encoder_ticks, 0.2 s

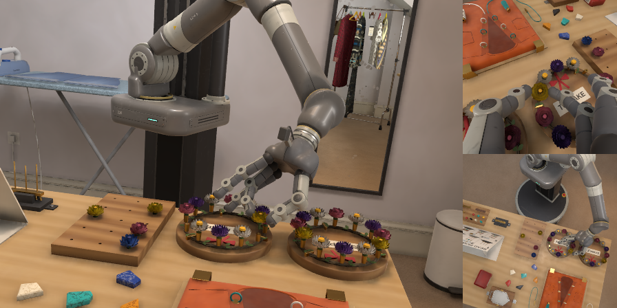R joints -86 47 -11 91 147 -61 47, 381 560 90, 70 -11 -70, -13 -99 2, 29, tips 0 -27 175, 30 95 176, 0 25 177, -30 95 176. Torso joints 706. Camera 1175 916 453, -84 -47 -28, -50 86 8
1070,2584,1920,3084,3715,1357,2584,29,0,-27,175,30,95,176,0,25,177,-30,95,176,706

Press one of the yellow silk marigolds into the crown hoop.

1070,2591,1920,3083,3712,1361,2587,14,0,-16,172,30,95,176,0,8,172,-30,95,176,706
